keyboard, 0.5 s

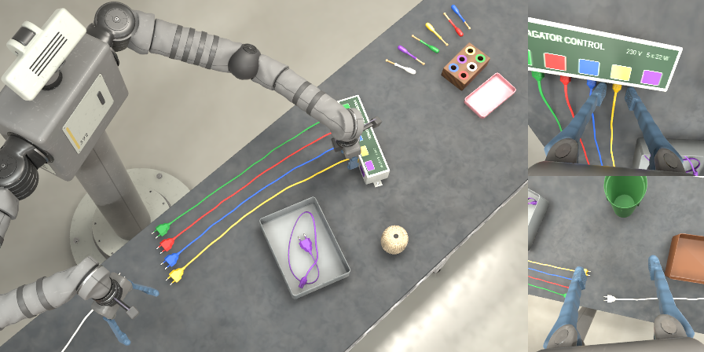R -376 1901 385, 30 94 -16, -47 0 -88, 124. L 195 2100 902, 11 99 4, 30 0 -95, 38. Camera 2145, -3 93 37, 100 3 0

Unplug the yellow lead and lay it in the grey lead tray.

L> d2 f3 w1 x30
